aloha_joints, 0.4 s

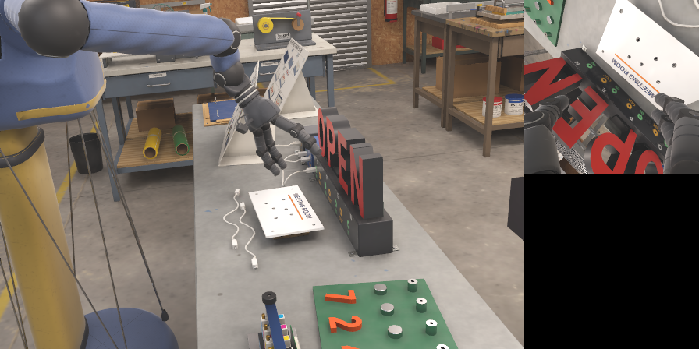R joints 94 76 -108 123 -63 -39 4, 700 -524 174, 53 -22 -82, -45 74 -49, 144, tips 0 -84 176, 15 82 178, -15 82 178. Torso joints 852. Base. Camera 496 -1860 673, 8 93 -37, 99 -12 -8
[1.642, 1.323, -1.881, 2.152, -1.092, -0.683, 0.067, 0.94, 0.000, -0.084, 0.176, 0.015, 0.082, 0.178, -0.015, 0.082, 0.178, 0.852, 0.000, 0.000, 0.000]

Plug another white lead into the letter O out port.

[1.651, 1.318, -1.876, 2.137, -1.127, -0.623, 0.002, 0.94, 0.000, -0.084, 0.176, 0.015, 0.083, 0.178, -0.015, 0.082, 0.178, 0.852, 0.000, 0.000, 0.000]
